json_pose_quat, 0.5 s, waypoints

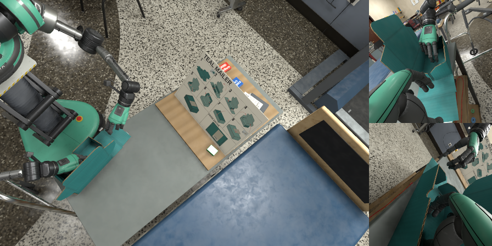R 502 -127 19, 29 -2 -96, 20 98 4, 50, tips 15 14 124, 24 78 125, 6 79 125, -10 40 66, -21 39 60. L 511 116 61, -10 -21 -97, -21 96 -19, 59, tips 14 -10 124, 24 -83 125, 7 -84 125, -10 -41 66, -22 -39 59. Base. Camera 910 -119 1141, -11 37 -92, 84 53 12
{"right": {"position": [0.502, -0.127, 0.019], "rotation": [0.148, 0.102, 0.984, 0.006], "gripper": 0.050, "thumb": [0.015, 0.014, 0.124], "index": [0.024, 0.078, 0.125], "middle": [0.006, 0.079, 0.125], "ring": [-0.010, 0.040, 0.066], "little": [-0.021, 0.039, 0.060]}, "left": {"position": [0.511, 0.116, 0.061], "rotation": [0.061, 0.100, -0.988, 0.102], "gripper": 0.059, "thumb": [0.014, -0.010, 0.124], "index": [0.024, -0.083, 0.125], "middle": [0.007, -0.084, 0.125], "ring": [-0.010, -0.041, 0.066], "little": [-0.022, -0.039, 0.059]}, "base": [0.000, 0.000, 0.000]}

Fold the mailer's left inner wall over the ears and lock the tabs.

{"right": {"position": [0.501, -0.128, 0.006], "rotation": [0.146, 0.102, 0.984, 0.004], "gripper": 0.049, "thumb": [0.015, 0.016, 0.124], "index": [0.024, 0.079, 0.125], "ring": [-0.010, 0.041, 0.066], "little": [-0.021, 0.040, 0.060]}, "left": {"position": [0.502, 0.120, 0.045], "rotation": [0.044, 0.066, -0.990, 0.115], "ring": [-0.010, -0.041, 0.065], "little": [-0.021, -0.039, 0.059]}}
